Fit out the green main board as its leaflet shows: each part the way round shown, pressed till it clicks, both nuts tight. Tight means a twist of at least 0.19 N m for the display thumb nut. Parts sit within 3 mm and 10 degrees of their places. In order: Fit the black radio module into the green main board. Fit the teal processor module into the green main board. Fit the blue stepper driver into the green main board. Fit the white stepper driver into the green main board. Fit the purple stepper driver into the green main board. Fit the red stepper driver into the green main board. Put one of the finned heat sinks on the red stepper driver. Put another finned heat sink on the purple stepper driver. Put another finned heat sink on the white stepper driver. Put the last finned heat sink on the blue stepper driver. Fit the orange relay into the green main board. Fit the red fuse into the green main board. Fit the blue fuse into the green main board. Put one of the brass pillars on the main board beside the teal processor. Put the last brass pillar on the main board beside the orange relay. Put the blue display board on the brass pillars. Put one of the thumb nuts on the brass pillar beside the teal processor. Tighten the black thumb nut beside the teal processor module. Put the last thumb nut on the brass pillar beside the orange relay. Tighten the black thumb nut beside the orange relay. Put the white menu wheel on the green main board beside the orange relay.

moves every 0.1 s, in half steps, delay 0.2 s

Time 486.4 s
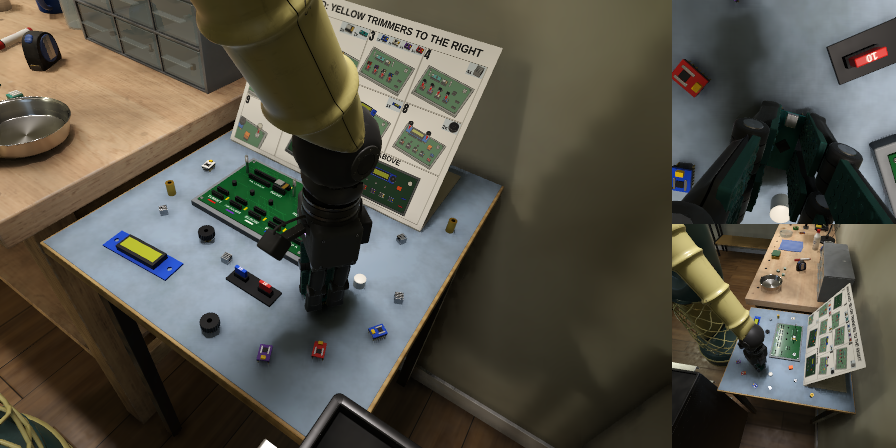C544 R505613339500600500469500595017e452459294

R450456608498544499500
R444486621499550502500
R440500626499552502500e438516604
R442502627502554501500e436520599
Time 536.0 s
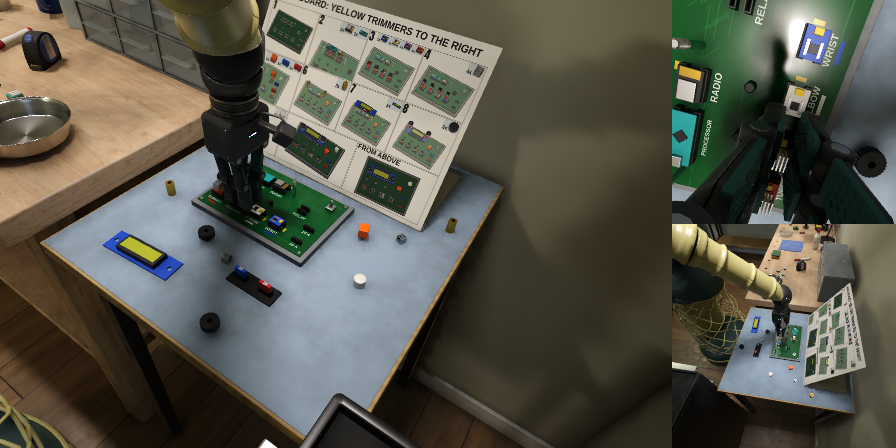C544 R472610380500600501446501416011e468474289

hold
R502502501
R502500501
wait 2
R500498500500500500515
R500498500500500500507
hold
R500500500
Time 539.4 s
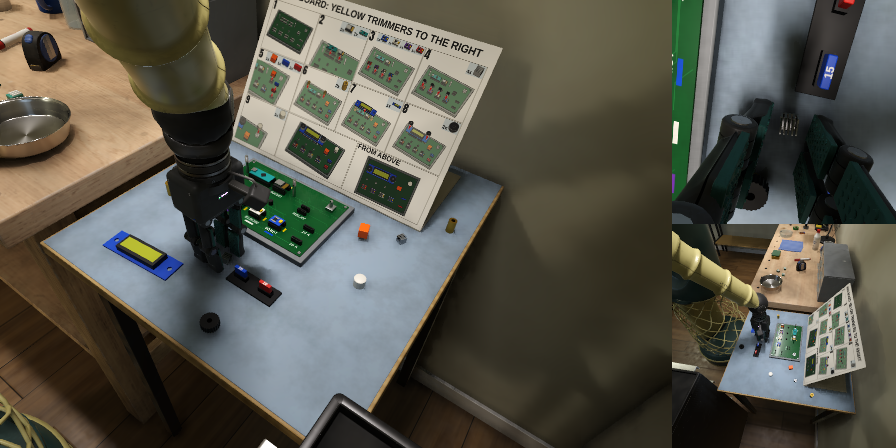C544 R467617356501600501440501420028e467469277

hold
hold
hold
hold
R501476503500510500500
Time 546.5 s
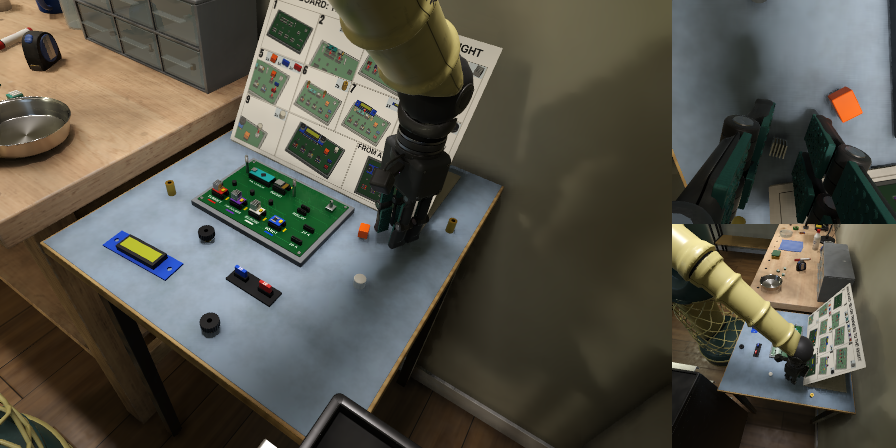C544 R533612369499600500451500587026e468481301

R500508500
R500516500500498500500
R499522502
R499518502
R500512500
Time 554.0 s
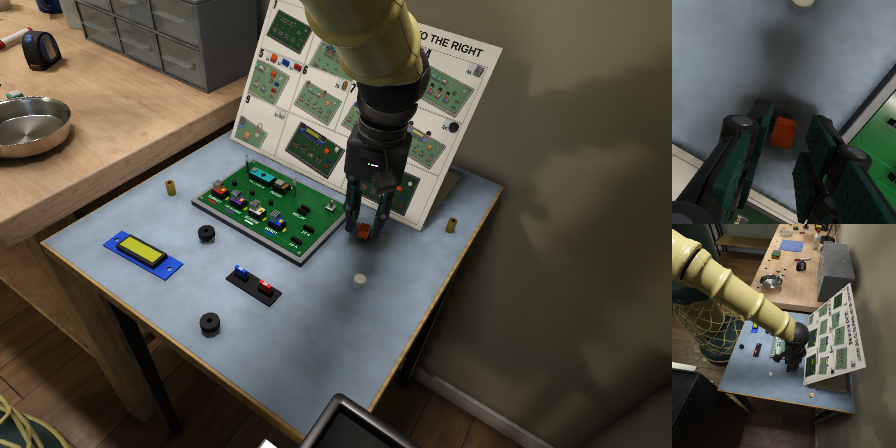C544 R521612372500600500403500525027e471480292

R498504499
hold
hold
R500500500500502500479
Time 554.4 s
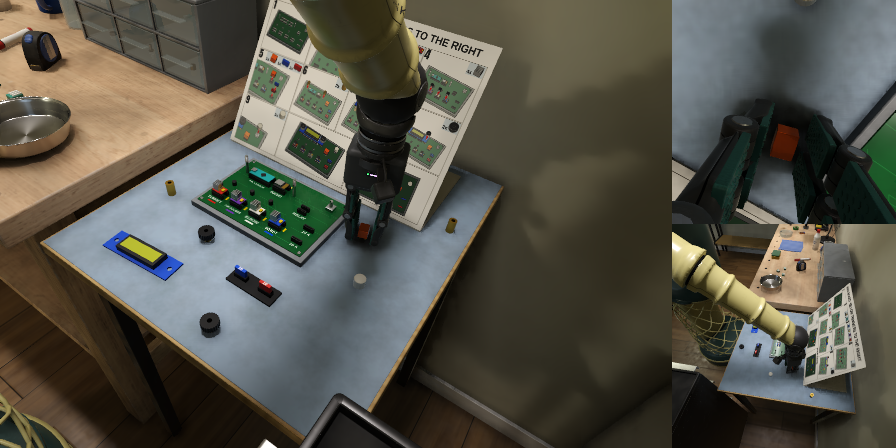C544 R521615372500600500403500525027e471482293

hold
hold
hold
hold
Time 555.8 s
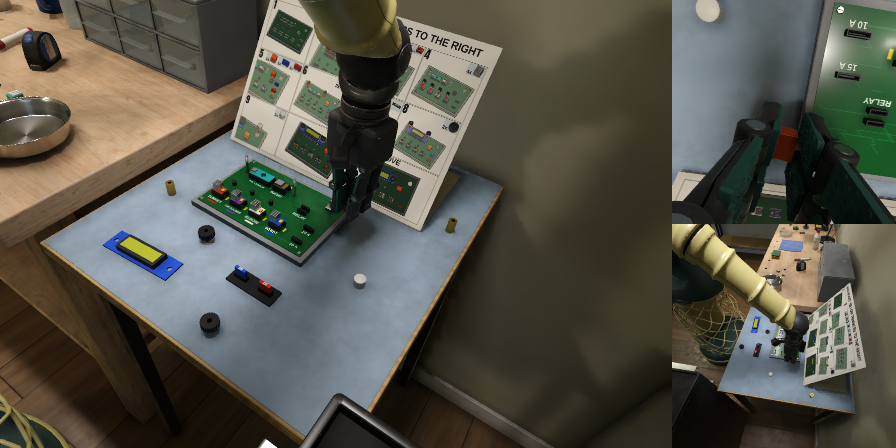C544 R514606374500600499430501571015e460470300

R455498516500596500500
R456500514500596500500
R458500514500592500500
R465500512500576500500e448490547
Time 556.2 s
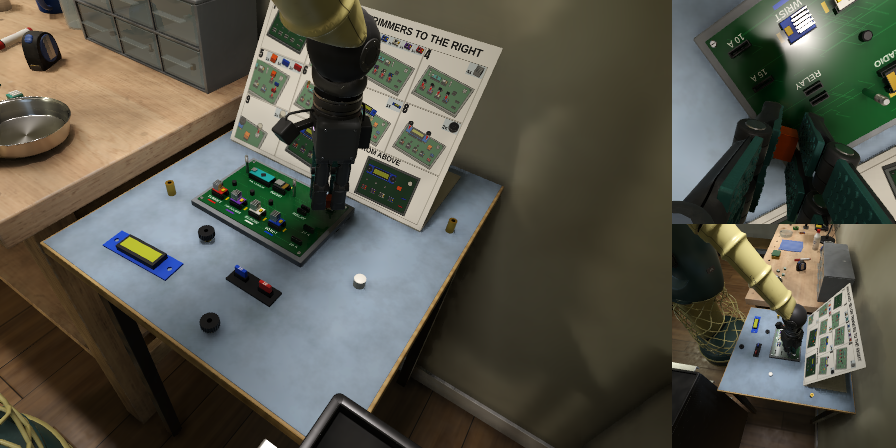C544 R505606377499600500486500599015e447464314

R474502509500556500500e465496533
R486512504499532502500
R496520501
R500516500500502500500
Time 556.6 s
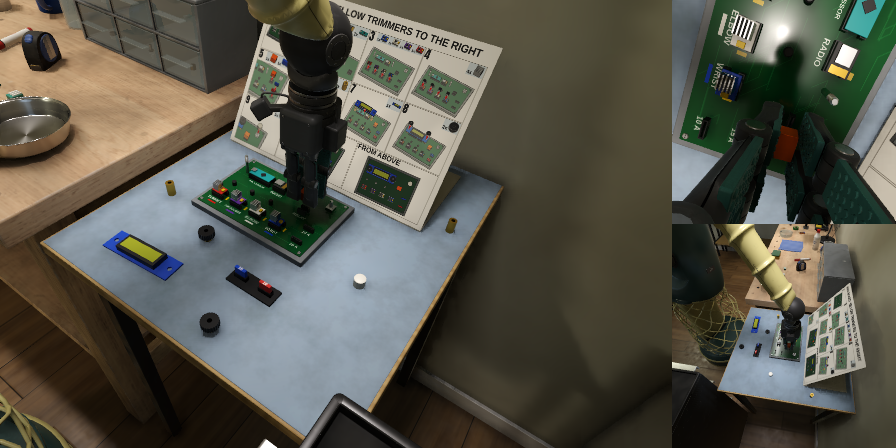C544 R496606380499600500550501587015e435462325

R500504500
hold
hold
R500502500
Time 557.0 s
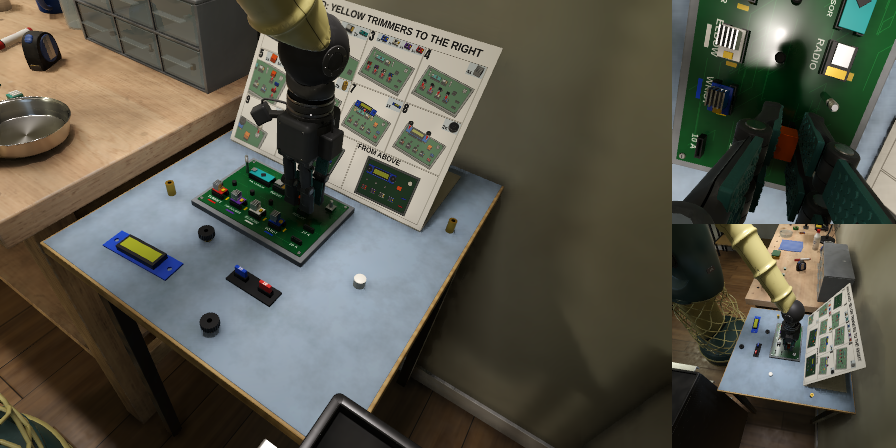C544 R496610380498600500555501584015e435463327

R500504500502500501500
R498506499
R498508499
R500512500
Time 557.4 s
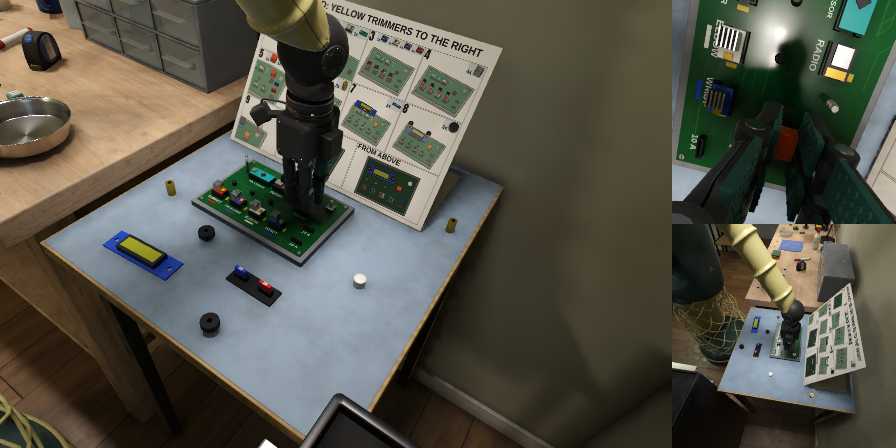C544 R496610380498600500555501584015e436464326

R500516500
R500516500
R500516500
hold
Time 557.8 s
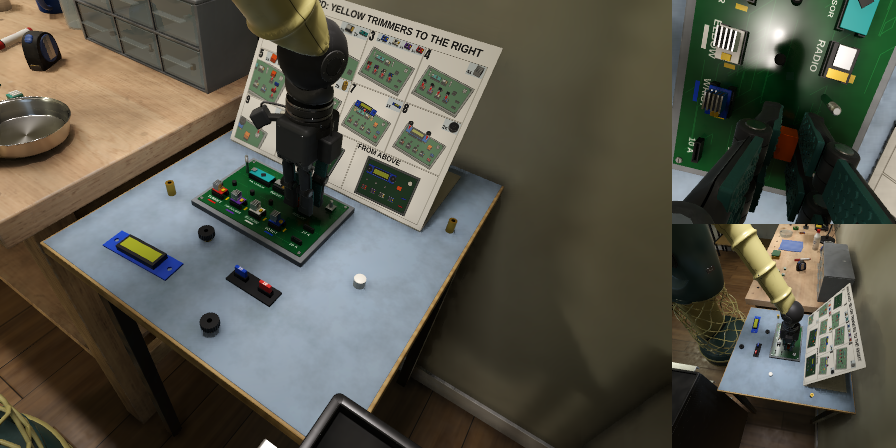C544 R496611380498600501555500584015e437464327

hold
R498502499
R498498499
R497496501
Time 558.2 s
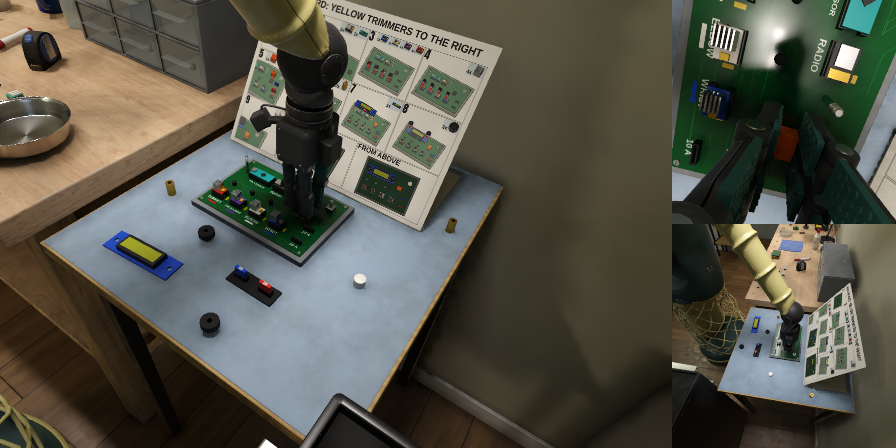C544 R496612380498600501555500584015e437465327

hold
hold
R498496499500500500514
R498496499500500500506
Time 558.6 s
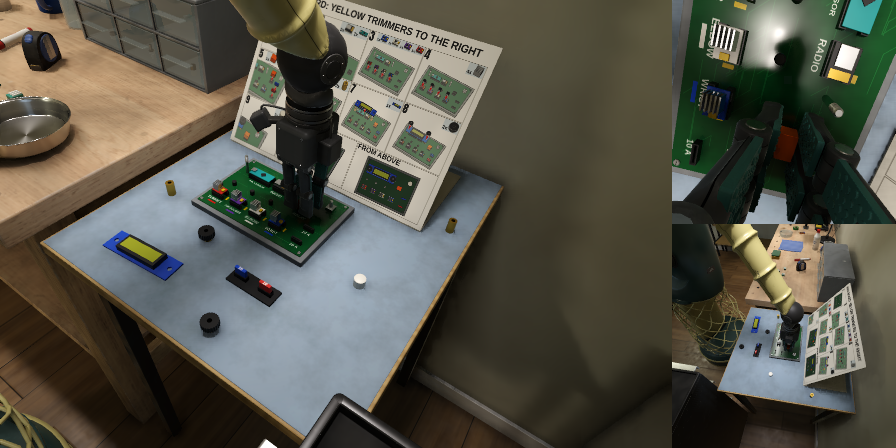C544 R496612380498600501555500584015e436465327

hold
hold
R502490501
R500472500
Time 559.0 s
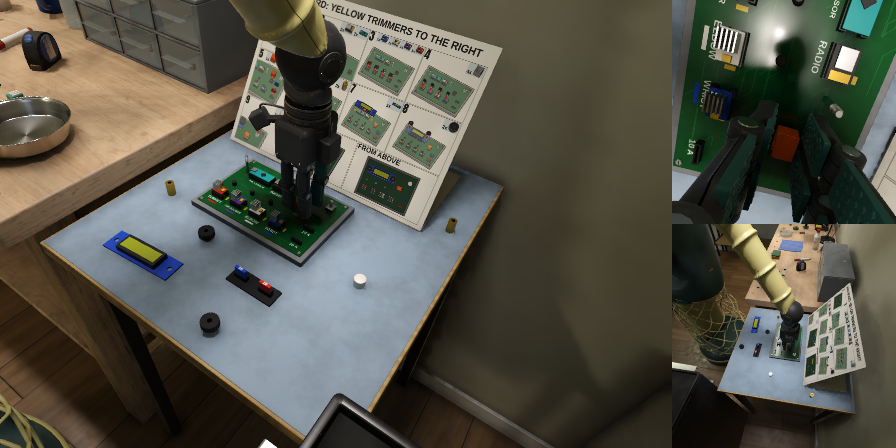C544 R496611380499600501555500584021e436464327

R497464489
R494474467
R489488434
R483496400
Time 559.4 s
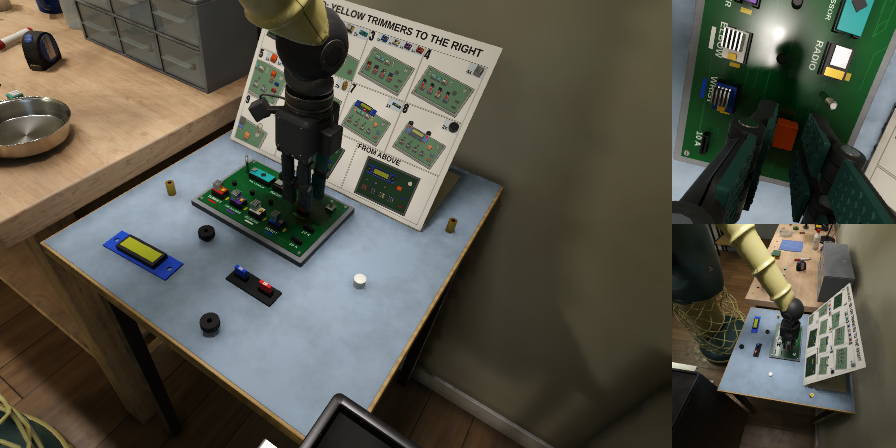C544 R496607379499600501555500584021e434461325

R479498378
R479498372498500499500
R480502383e506468435
R483508405
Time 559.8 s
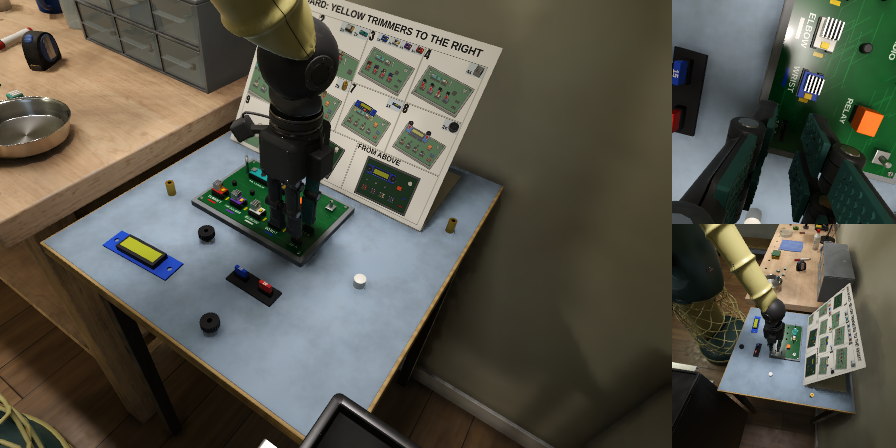C544 R492605360499600501555500584021e434453314

R488516438497500501500
R495522469
R498520493
R500510500
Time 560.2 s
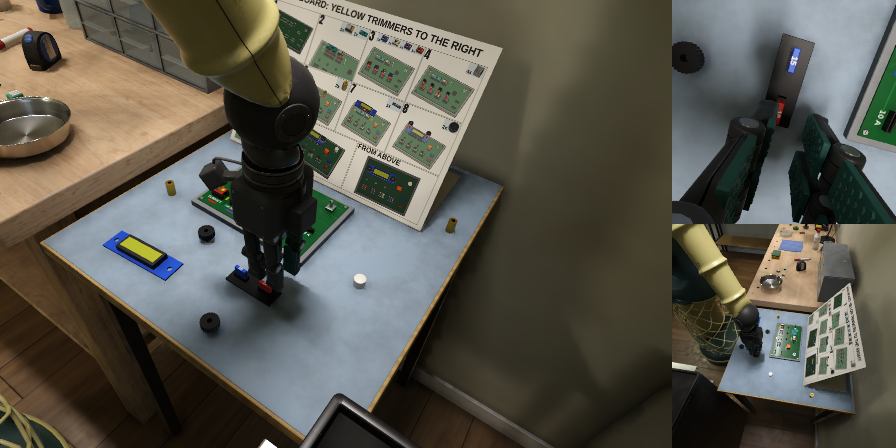C544 R489606341499600501555500584021e436448303

hold
hold
hold
R499504502
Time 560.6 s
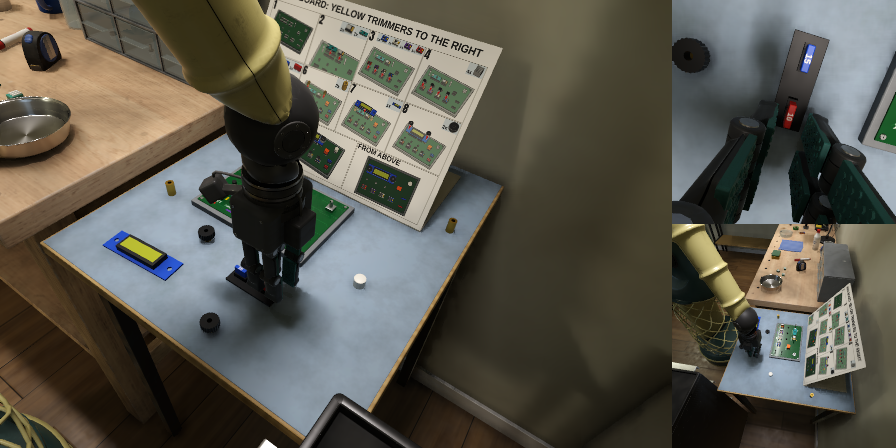C544 R489610338498600500555501584021e437450303

R500510500500498500500
R500518500
R500524500
R499520502
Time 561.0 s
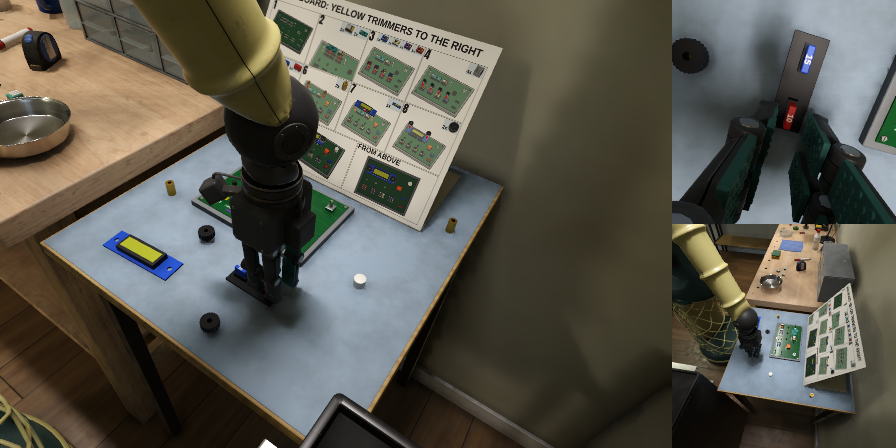C544 R489610338498600500554501584021e437450304

R497512501
R498504499
hold
R500500500500500500479
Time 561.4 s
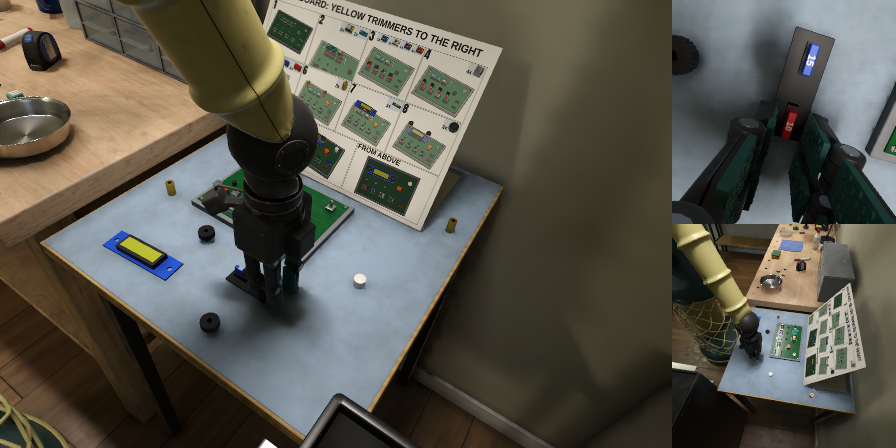C544 R489615339498600500554501584021e440453305

hold
hold
hold
hold
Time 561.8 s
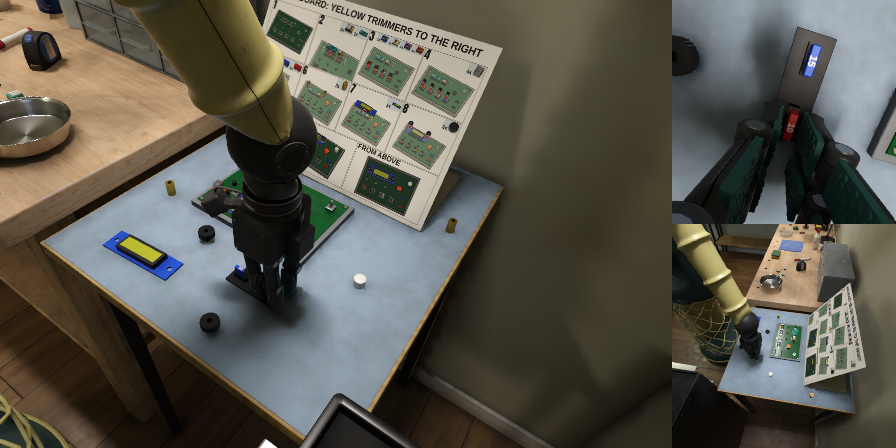C544 R489615339498600500554501584005e440453305

hold
R500480500
R501464503
R505466518
R513478540
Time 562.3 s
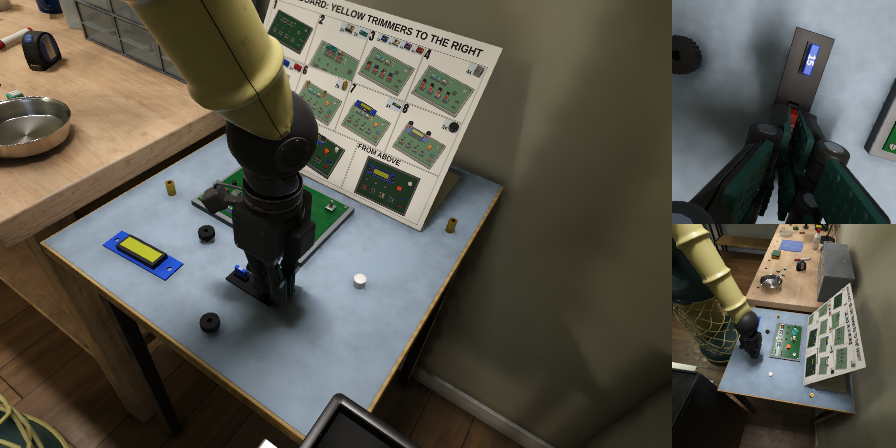C544 R489614339498600500554501584004e439452305

R527492569
R535498590
R532500585
R524502566
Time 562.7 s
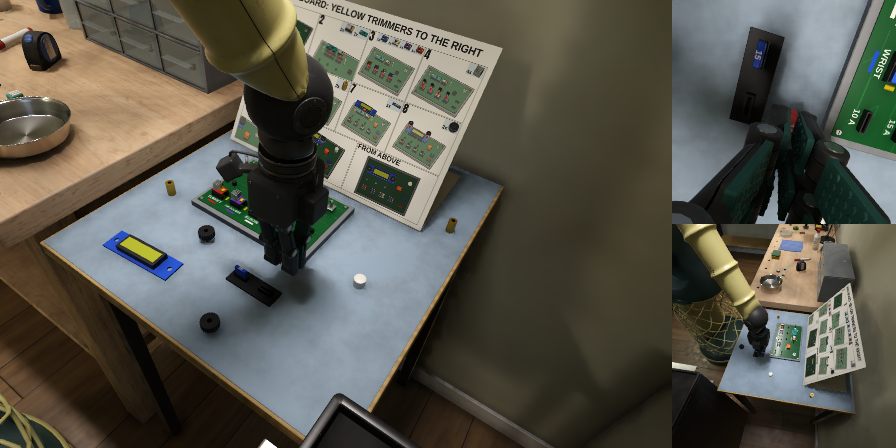C544 R493608349498600499554502584004e437452308

R514506536
R505508512
R501506503
hold
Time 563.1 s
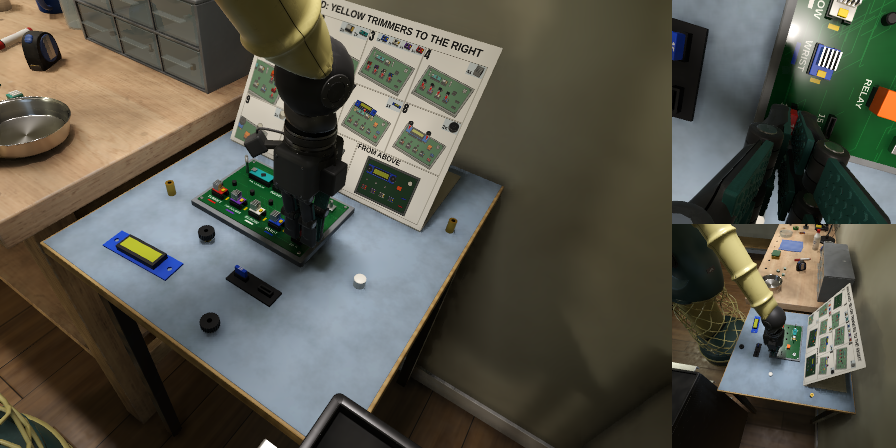C544 R497609361498600499554502584004e438458316

hold
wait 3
R501500498
hold
hold
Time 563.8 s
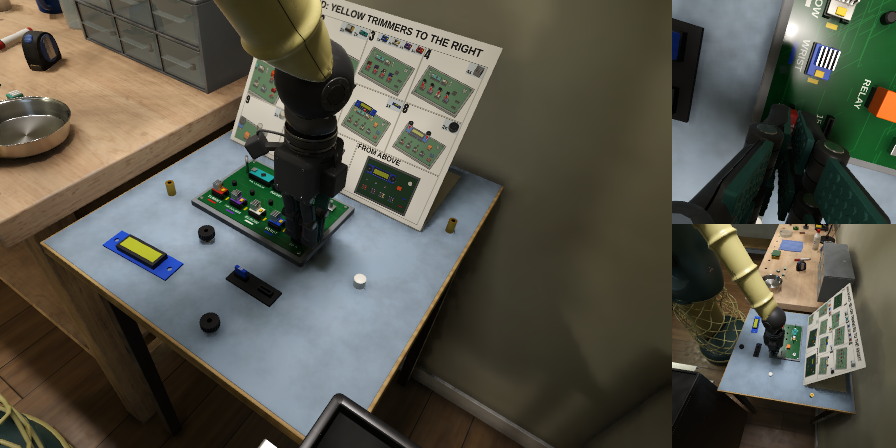C544 R497610361498600500554501584004e438458317

hold
R498500499500502500500
R500502500
R500506500
R500510500e510506495
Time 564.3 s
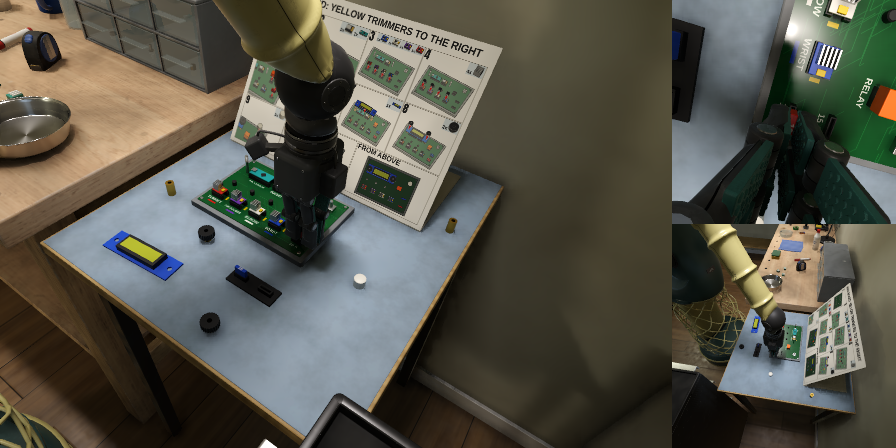C544 R497610361498600500554501584004e438458317

R498514499e511508497
R500516500
R500516500
hold
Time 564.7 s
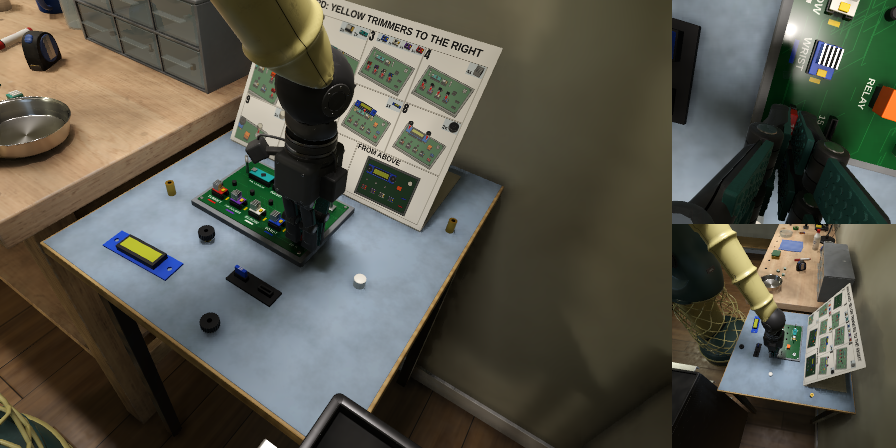C544 R498612361498600500555501584004e440459316

hold
R498504499
R498498499
hold
hold
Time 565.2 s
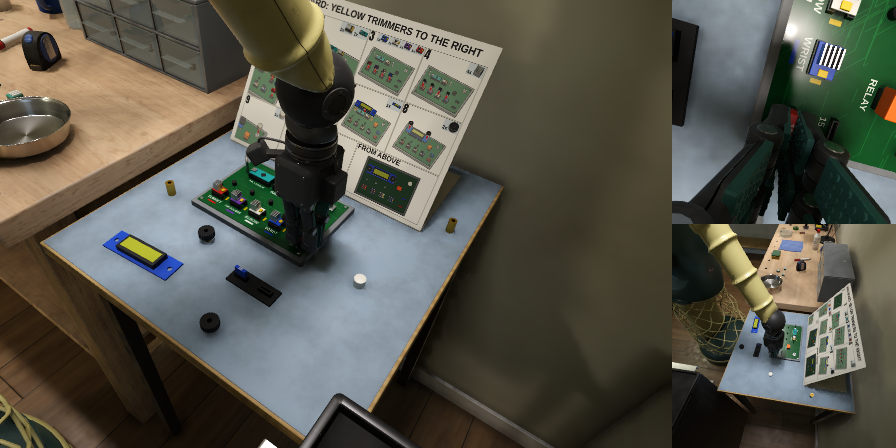C544 R498612361498600500554501584004e440460316

R498498499500500500514
R498498499499500502505
hold
R500498500500500500500
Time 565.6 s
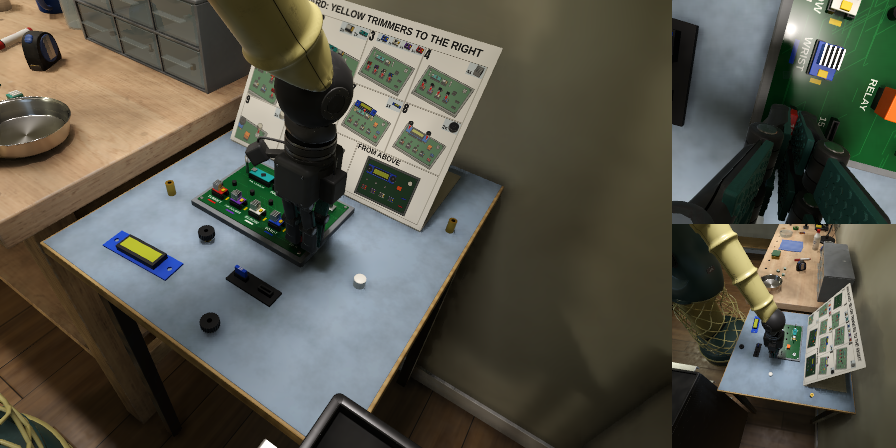C544 R498612361499600500555501584005e440459316

R500490500
R500474500
R492468493
R479478481
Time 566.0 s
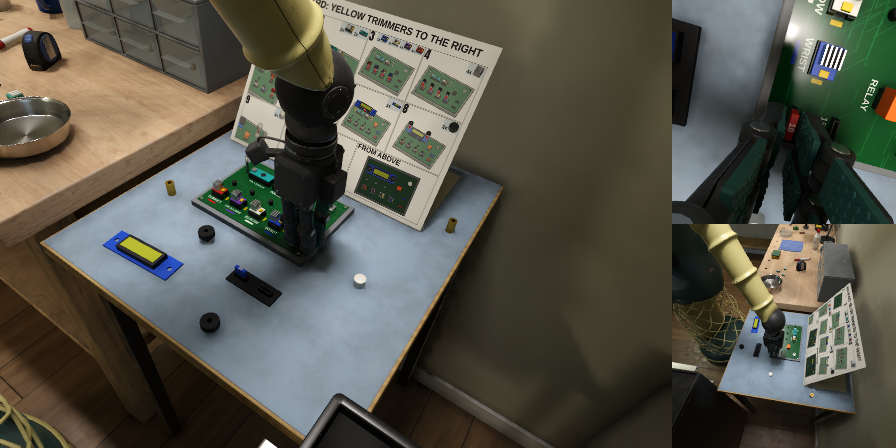C544 R497611361498600500555501584011e440459316

R459490462
R435498440
R428498434500502500509
R436500443
